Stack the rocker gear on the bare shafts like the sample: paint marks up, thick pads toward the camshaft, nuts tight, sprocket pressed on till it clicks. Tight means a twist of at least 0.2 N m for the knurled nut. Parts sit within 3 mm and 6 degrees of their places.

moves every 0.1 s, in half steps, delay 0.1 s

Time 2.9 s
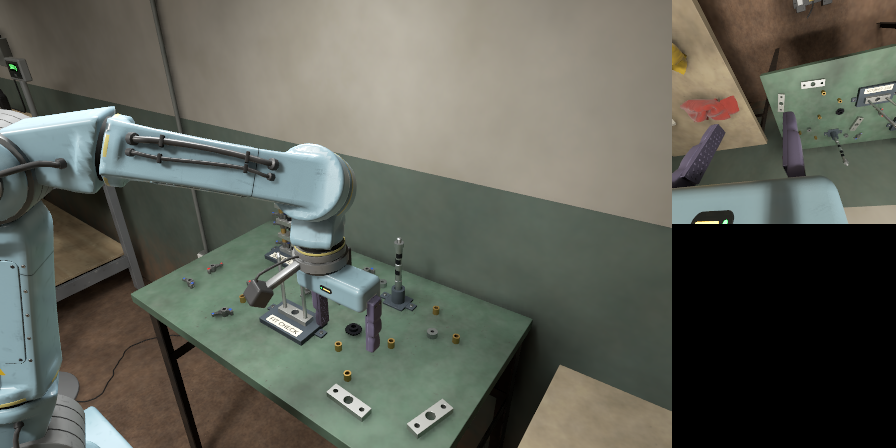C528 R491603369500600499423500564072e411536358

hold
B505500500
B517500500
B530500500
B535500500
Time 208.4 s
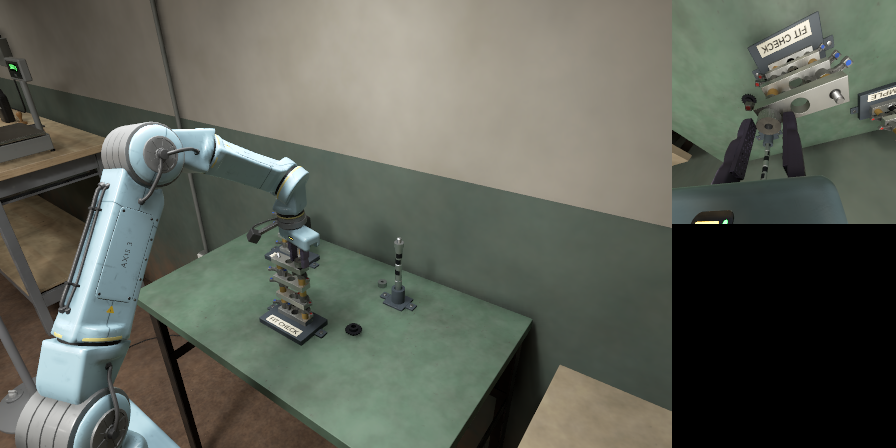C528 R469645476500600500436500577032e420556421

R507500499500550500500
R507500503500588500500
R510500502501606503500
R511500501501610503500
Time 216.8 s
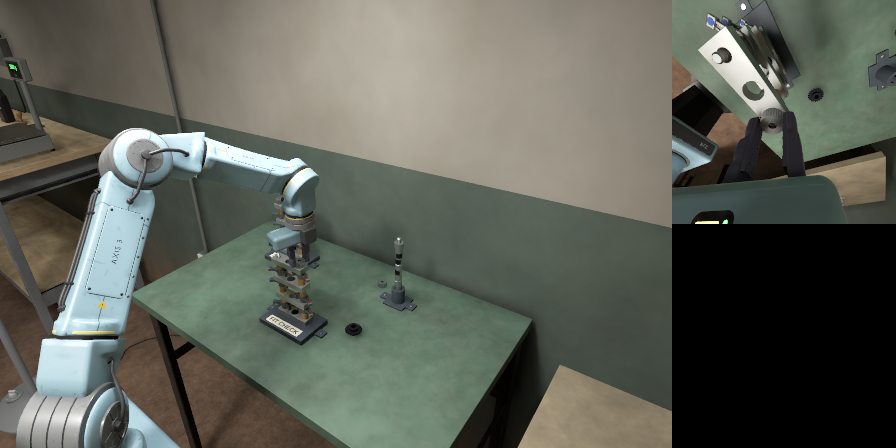C528 R474645474500600500593500538024e410563431

R501502487499608502500
R497502488499604502500e477512516
R494502489499606502500e474514517
R493504490501608503500
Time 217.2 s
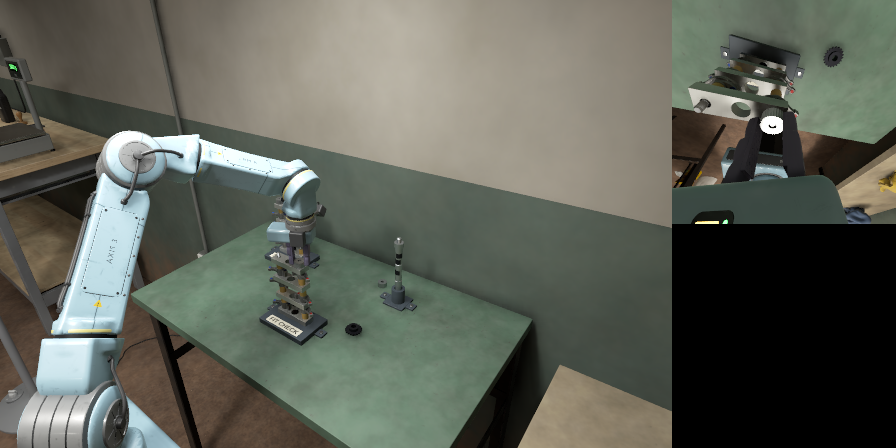C528 R474645471500600500591500459024e406566435

R491504491501606503500
R490504493499602502500e474518519
R489504495499600502500e473520520
R488504497499600502500
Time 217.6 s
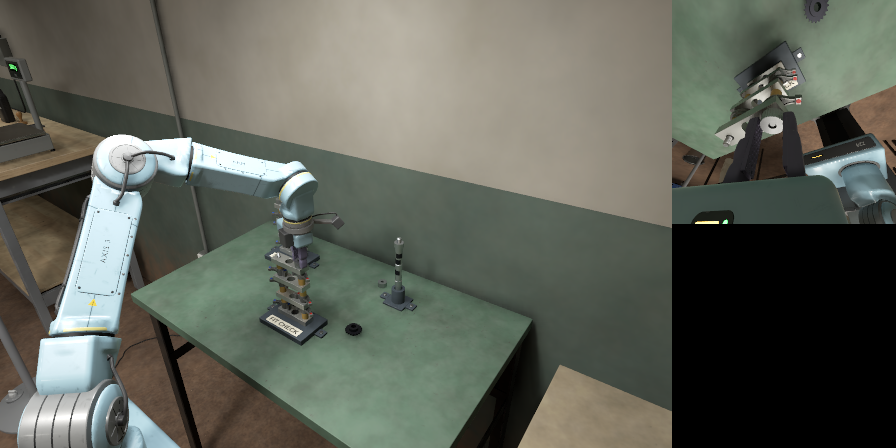C528 R472645470500600500534500406024e401569438

R489504499499600502500
R488504501499598502500
R489504504499598502500
R489504506499598502500
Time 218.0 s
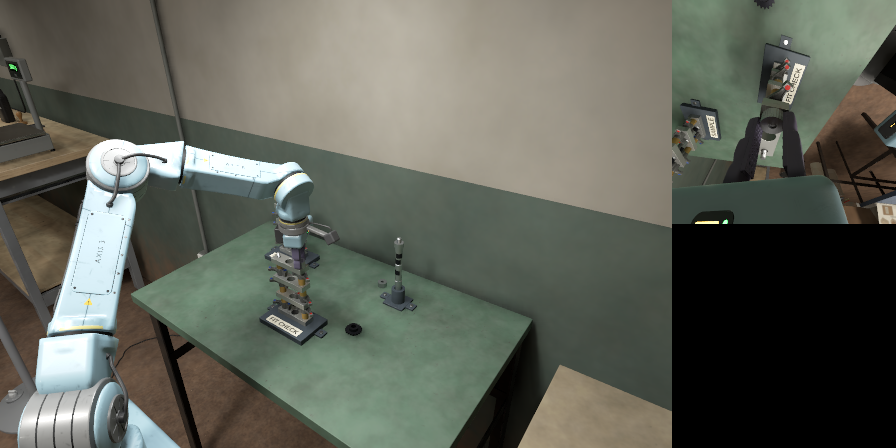C528 R470645470500600500461500408024e397571440

R490504507499598502500
R493504510499598502500e487518514
R495504511499596502500e489520515
R497504512499596502500e492518512
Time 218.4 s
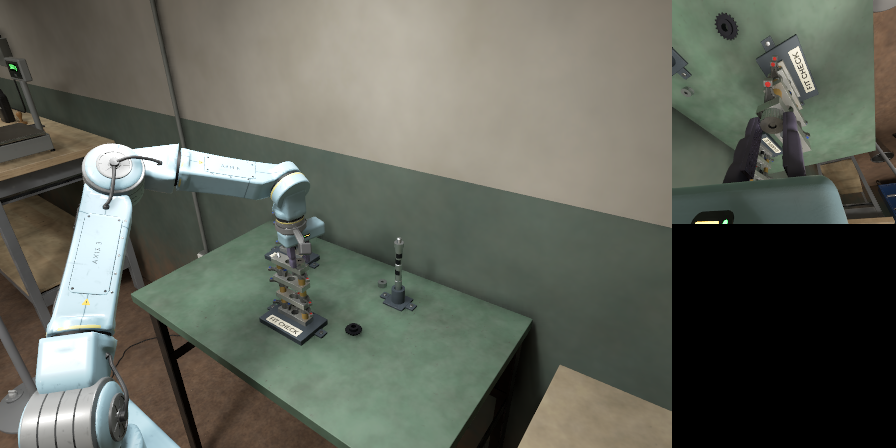C528 R468645471500600500409500459024e394574442

R499504513501596503500e498516510
R501504512501592503500e495524515
R502504510499592502500e490538526
R502504510499582502500e493532523
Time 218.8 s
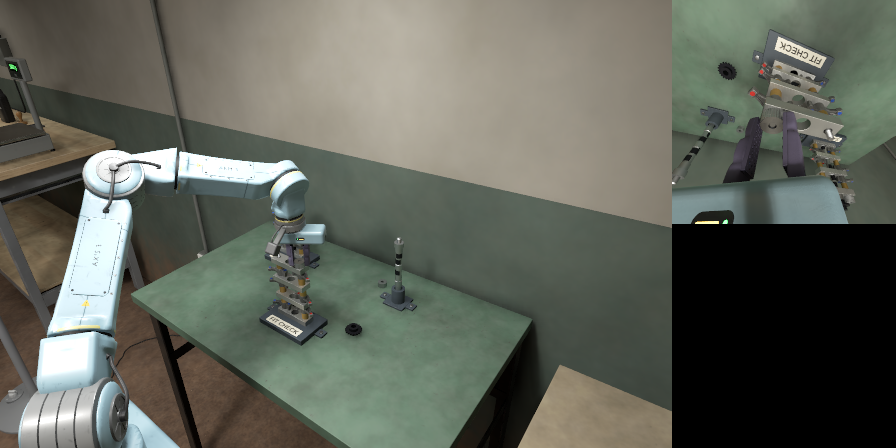C528 R468645473500600500404500529024e392580446

R502504505499546502500e499516511
hold
hold
R502504501500500500500
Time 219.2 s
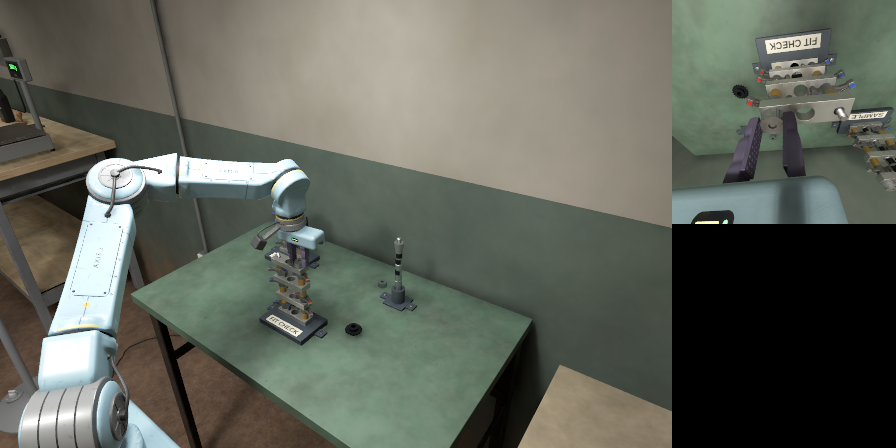C528 R468645474500600500417500556024e392582447

hold
R499504502500498500510
R496504503500496500509
R495504502500482500500
R495502496500446500500
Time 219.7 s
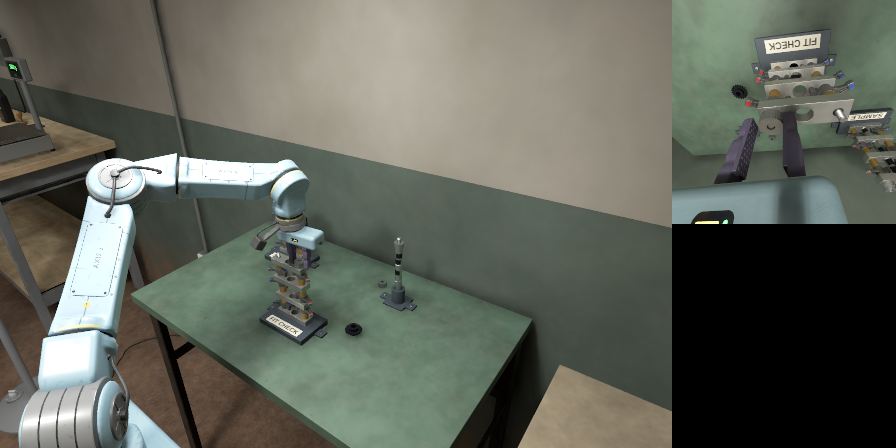C528 R468645474500600500414500551034e392582447

R496500489500418500500
R497500488500406500500e503476484
R499500488501406498500e518452466
R503498488501406498500e524448463
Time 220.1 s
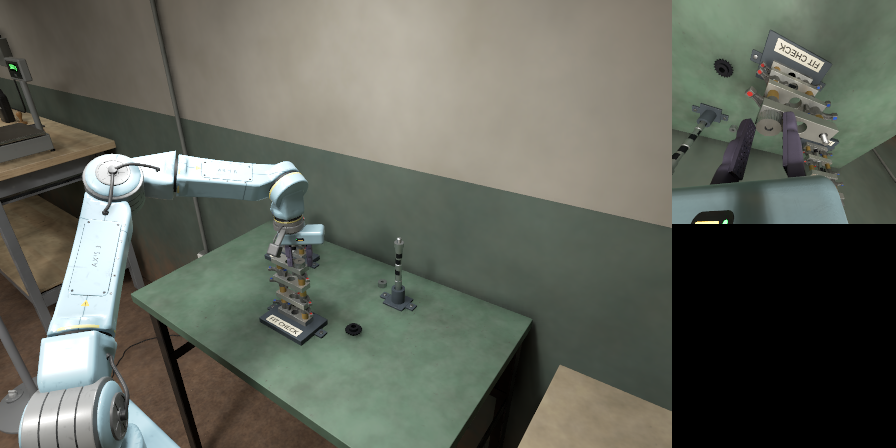C528 R467646472500600500401500487034e393576443

R506496487501404498500
R505500489501404498500
R507500490501402498500
R511500492501400498500
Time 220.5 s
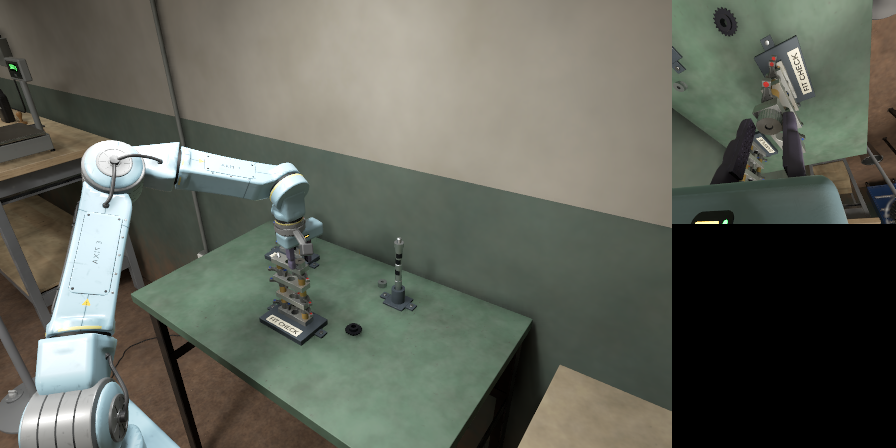C528 R468645470500600500435500424034e397570438

R513500495499402497500
R512500497499402497500
R512500499500400500500
R513498500500398500500
